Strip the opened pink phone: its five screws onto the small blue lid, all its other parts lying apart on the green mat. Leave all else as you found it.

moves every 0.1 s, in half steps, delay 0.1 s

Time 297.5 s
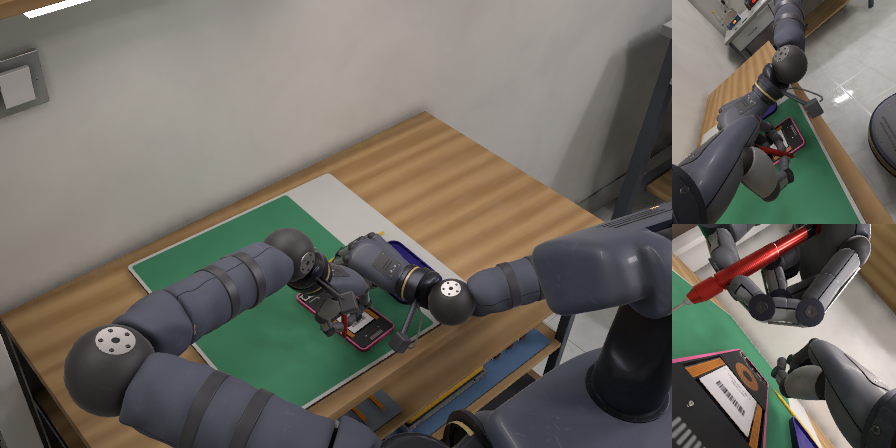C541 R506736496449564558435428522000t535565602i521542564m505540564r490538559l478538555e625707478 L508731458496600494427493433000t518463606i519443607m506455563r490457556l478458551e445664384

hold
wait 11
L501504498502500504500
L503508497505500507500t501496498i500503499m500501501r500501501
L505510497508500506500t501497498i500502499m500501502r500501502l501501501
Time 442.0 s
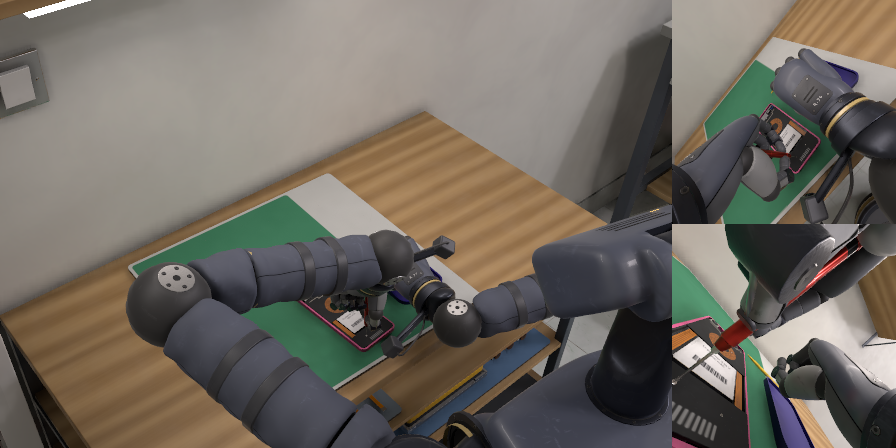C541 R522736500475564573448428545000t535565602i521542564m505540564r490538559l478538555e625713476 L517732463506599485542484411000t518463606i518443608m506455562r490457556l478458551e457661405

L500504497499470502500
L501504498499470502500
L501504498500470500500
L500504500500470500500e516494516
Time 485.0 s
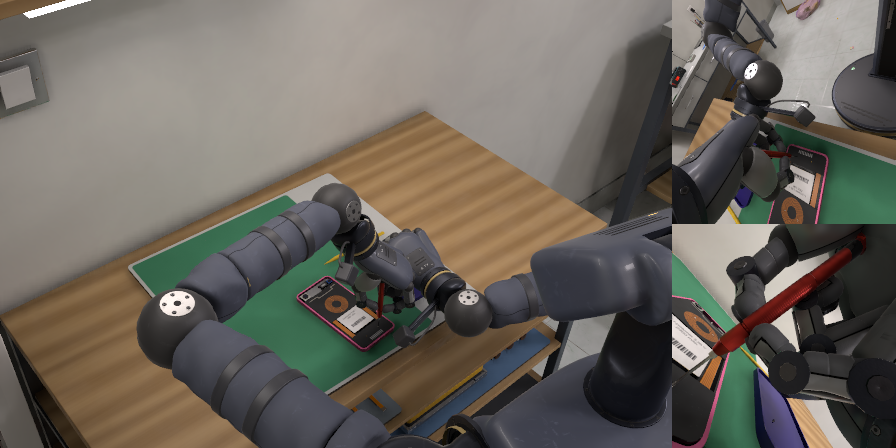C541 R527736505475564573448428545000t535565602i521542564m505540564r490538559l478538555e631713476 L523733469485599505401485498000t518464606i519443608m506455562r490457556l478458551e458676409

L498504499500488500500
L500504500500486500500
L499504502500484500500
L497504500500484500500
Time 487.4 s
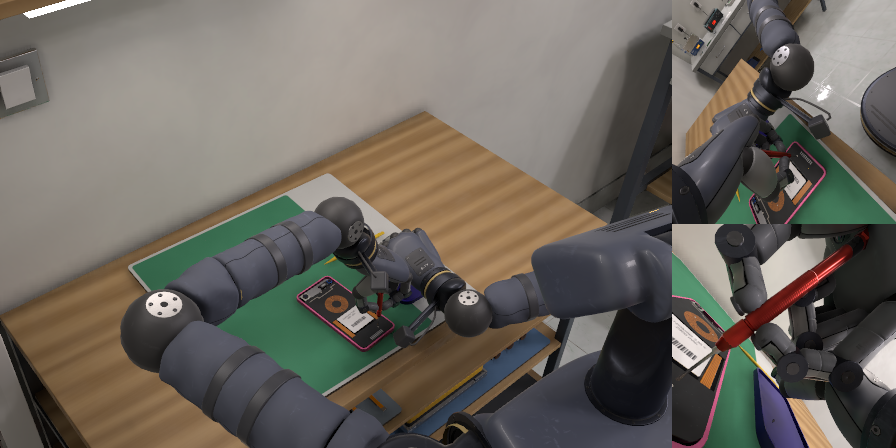C541 R527736505475564573448428545000t535565602i521542564m505540564r490538559l478538555e631712476 L522732469484599498410485458000t517464606i518443608m506455563r490457556l478458551e454671404

L503498500500554500500
L502498501498556499500e516516524
L501498498500552500500
L501500498500540500500
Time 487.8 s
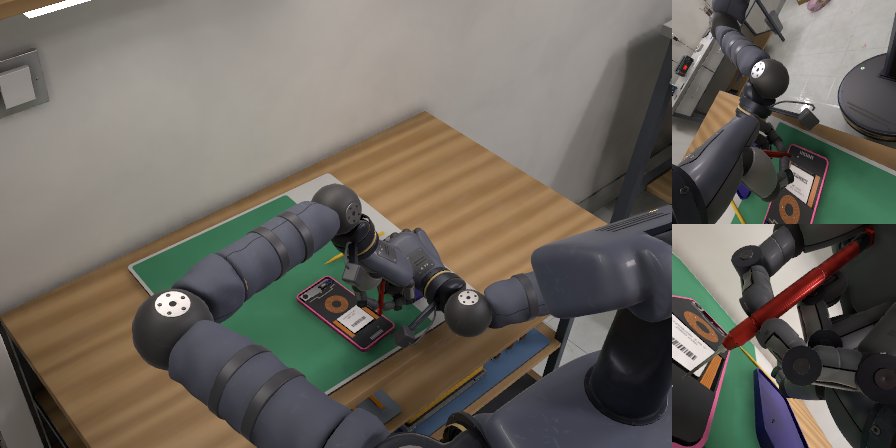C541 R527736505475564573448428545000t535565602i521542564m505540564r490538559l478538555e631712476 L523731469485599504401485494000t517464606i518443608m506455563r490457556l478458551e457675407

L501502498500528500500
L500502500500514500500
L500504500
hold
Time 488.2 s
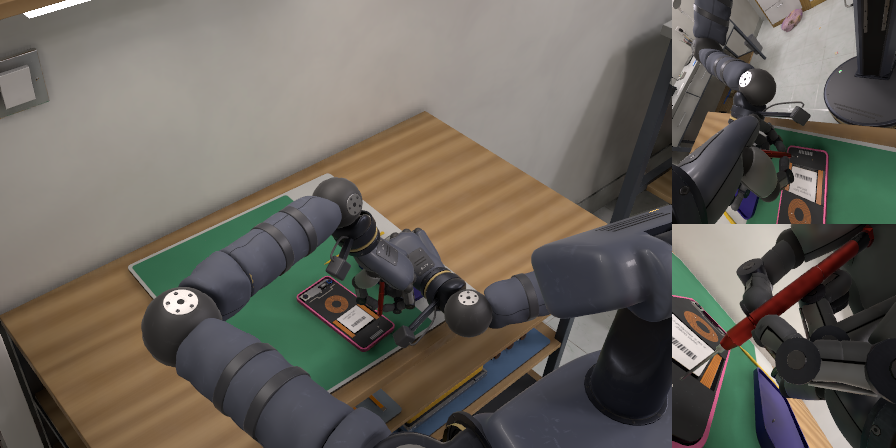C541 R527736505475564573448428545000t535565602i521542564m505540564r490538559l478538555e631712476 L523732469486599507402485512000t517464606i518443608m506455563r490457556l478458551e459677410

L500502500500498500500
L500502500500494500500
L500502500500492500500
L500500500500494500500
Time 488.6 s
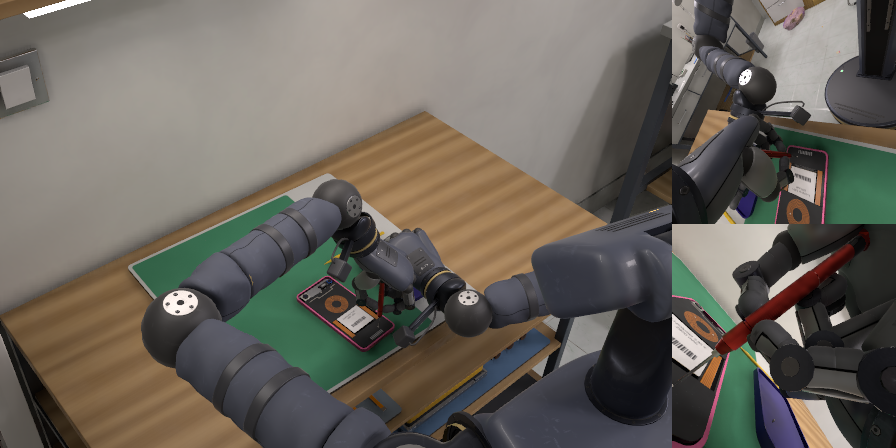C541 R527736505475564573448428545000t535565602i521542564m505540564r490538559l478538555e631712476 L523732469486599506402485509000t517464606i518443608m506455563r490457556l478458551e458677410

L500500500500494500500
hold
L498500499500498500500
hold
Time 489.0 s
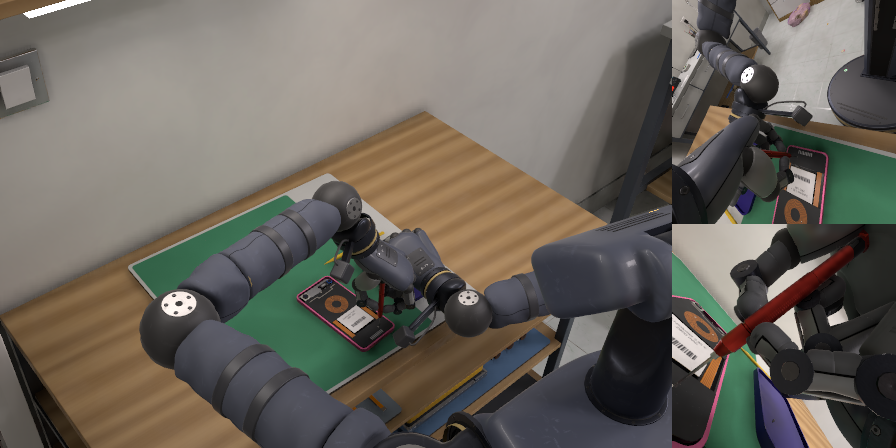C541 R527736505475564573448428545000t535565602i521542564m505540564r490538559l478538555e631712476 L523733469486599506401485506000t517464606i518443608m506455563r490457556l478458551e458677410

L500498500
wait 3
L500500500500498500500
L500500500500496500500
L498500499500494500500
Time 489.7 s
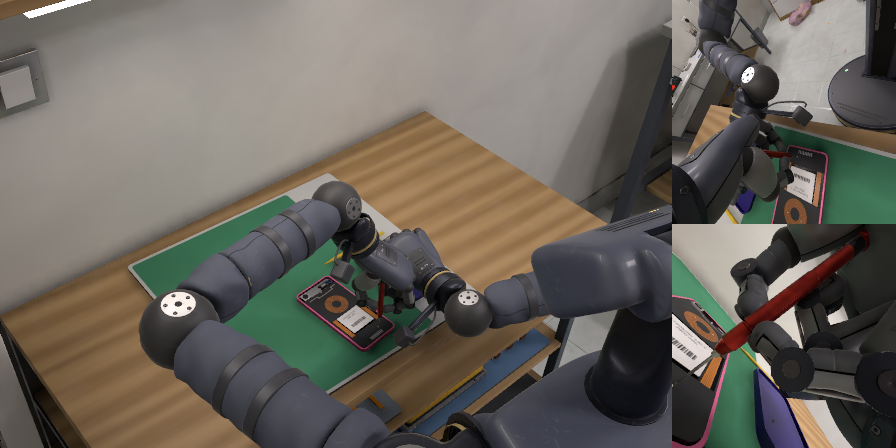C541 R527736505475564573448428545000t535565602i521542564m505540564r490538559l478538555e631712476 L523732469485599506401485504000t517464606i518443608m506455563r490457556l478458551e458677409

L498500499500492500500e497488495
L500500500500492500500e497488495
L500500500500492500500e498500499
L501502498500492500500e498502499
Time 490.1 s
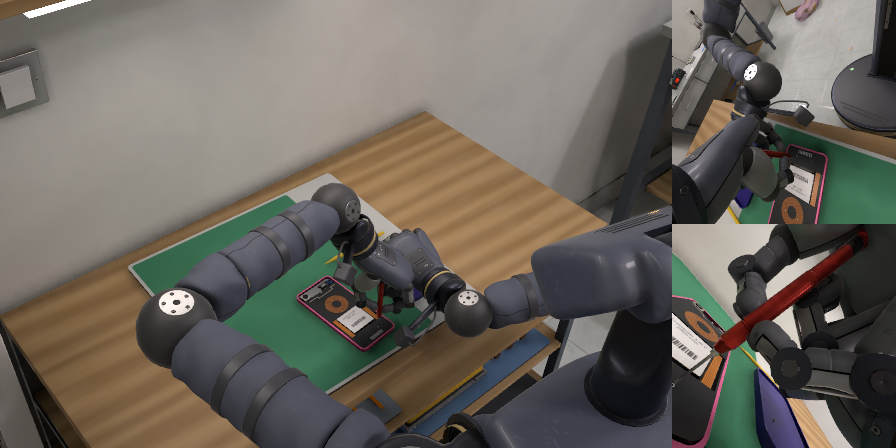C541 R527736505475564573448428545000t535565602i521542564m505540564r490538559l478538555e631712476 L523732469485599505401485499000t517464606i518443608m506455563r490457556l478458551e457675409

L501504498500490500500
L500504500502488501500
L499504502500486500500
L497504500500484500500t501493497i501505498
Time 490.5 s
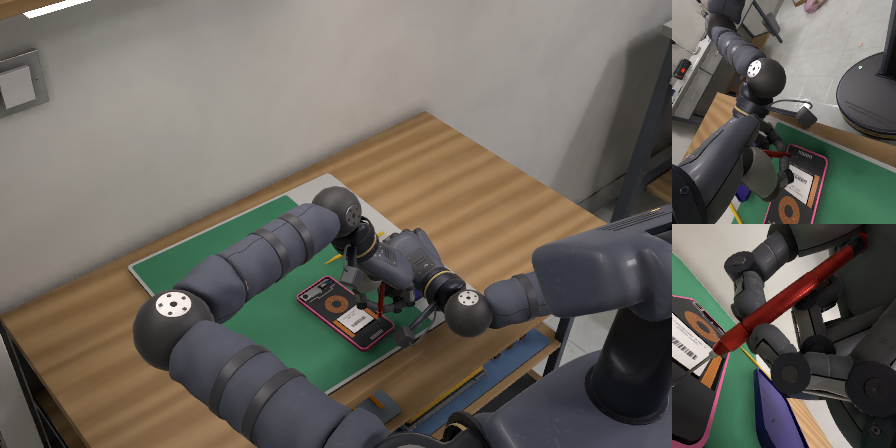C541 R527736505475564573448428545000t535565602i521542564m505540564r490538559l478538555e631712476 L523733469484599504402485491000t517464606i519443607m506455563r490457556l478458551e457675408

L497504500500482500500i501506497
L497504500500480500500
L500504500500478500500
L500504500500476500500
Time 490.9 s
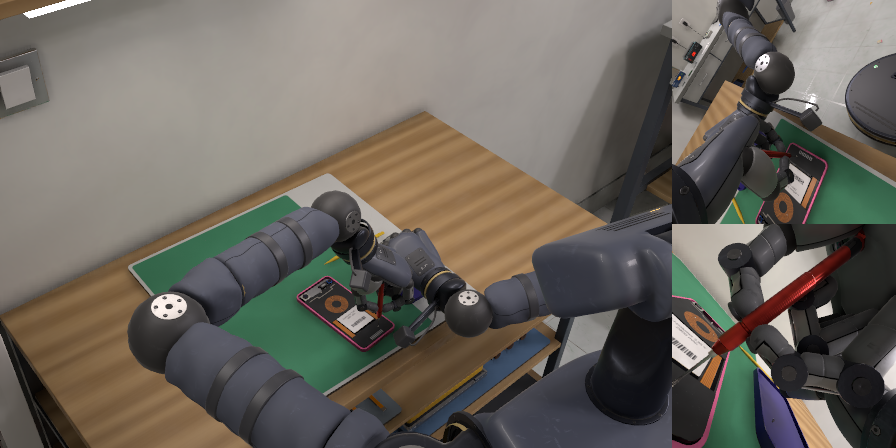C541 R527736505475564573448428545000t535565602i521542564m505540564r490538559l478538555e631712476 L523733469484599502404485477000t518464606i519443607m506455563r490457556l478458551e456674406

L497504500500474500500
L498504499500476500500e496482492
L498504499500476500500
L498504499499482502500
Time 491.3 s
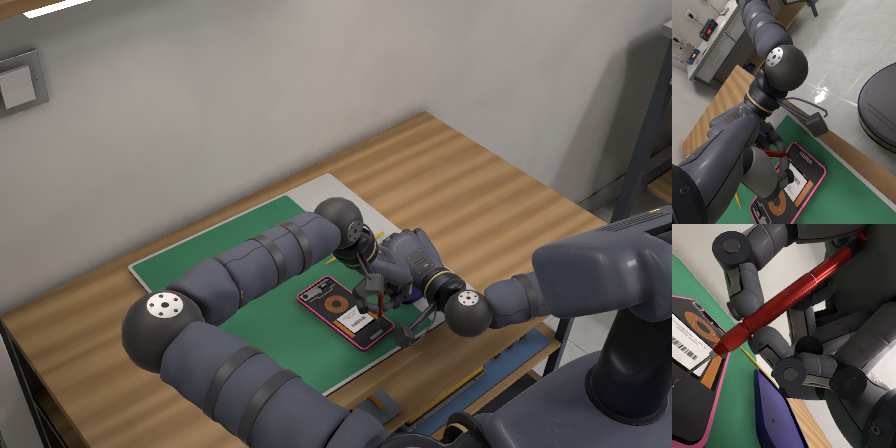C541 R527736505475564573448428545000t535565602i521542564m505540564r490538559l478538555e631712476 L522733469484599499410485460000t518464606i519443607m506455563r490457556l478458551e455672404

L497504500499488502500
L500504500
L500504500500498500500
hold
